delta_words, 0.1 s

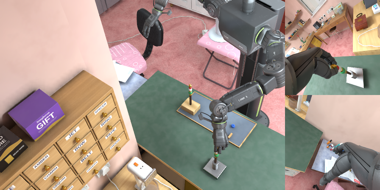R -90 1118 1450, 0 100 0, -84 0 -54, 81, tips 13 -10 103, 18 89 104, 3 90 105, -11 90 102, -24 88 86. L 174 1221 682, 1 100 0, 3 0 100, 8, tips 13 -29 103, 20 -49 104, 5 -50 104, -8 -34 54, -18 -33 48. Base. Camera 1433, -11 76 65, 99 14 0

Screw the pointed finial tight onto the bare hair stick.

R right 1 up 1 L right 2 near 1 cw 29 close 8t501484494i499508498m499508497r500500498l501500498 B500500500
